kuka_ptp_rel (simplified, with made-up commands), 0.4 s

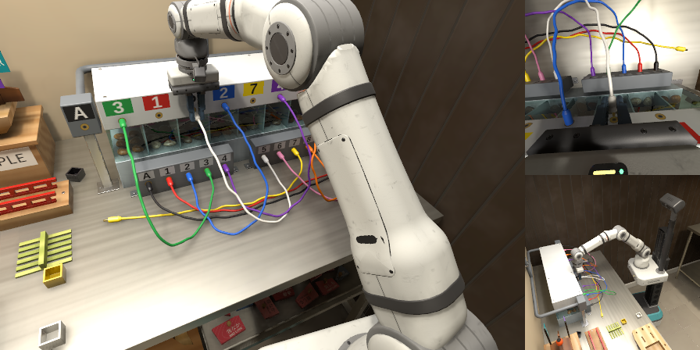R joints -18 41 64 0 74 9, 687 207 221, 1 0 -100, -16 99 0, 13. Torso joints 508. Base. Camera -1 259 615, 71 -25 -65, -28 -96 7

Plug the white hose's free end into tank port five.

PTP_REL {A1 0.14, A2 1.45, A3 -2.60, A4 0.30, A5 1.53, A6 0.32}
GRIP(0.3)
